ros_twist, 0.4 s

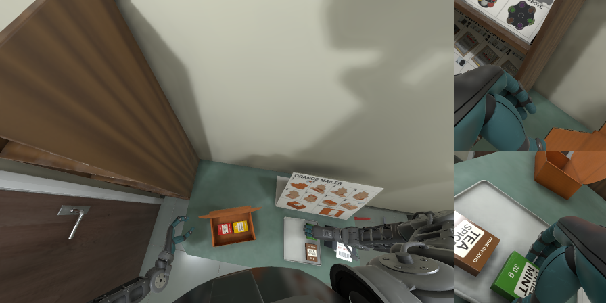R -2 -453 849, 0 0 -100, 34 94 0, 50, tips 15 11 124, 21 76 125, 4 76 125, -12 75 121. L 192 179 1007, 31 -81 -50, -93 -37 1, 36, tips 15 -21 125, 21 -72 125, 4 -73 125, -13 -73 122. Base. Head -12 69. Camera 215 -12 1809, 35 -8 -93, -21 -98 0

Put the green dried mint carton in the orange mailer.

right_twist: {linear: {x: -0.001, y: -0.001, z: 0.074}, angular: {x: 0.00, y: 0.00, z: 0.00}}
right_gripper: {position: 0.035}
right_thumb: {thumb_x: 0.000, thumb_y: 0.000, thumb_z: 0.000}
right_index: {index_x: -0.002, index_y: -0.003, index_z: -0.002}
right_middle: {middle_x: -0.001, middle_y: -0.003, middle_z: -0.002}
right_ring: {ring_x: 0.000, ring_y: 0.000, ring_z: 0.000}
left_twist: {linear: {x: 0.000, y: 0.000, z: 0.000}, angular: {x: 0.00, y: 0.00, z: 0.00}}
left_gripper: {position: 0.036}
left_thumb: {thumb_x: 0.000, thumb_y: 0.000, thumb_z: 0.000}
left_index: {index_x: 0.000, index_y: 0.000, index_z: 0.000}
left_middle: {middle_x: 0.000, middle_y: 0.000, middle_z: 0.000}
left_ring: {ring_x: 0.000, ring_y: 0.000, ring_z: 0.000}
cmd_vel: {linear: {x: 0.000, y: 0.000}, angular: {z: 0.000}}
head: {pan: 0.00, tilt: 0.00}
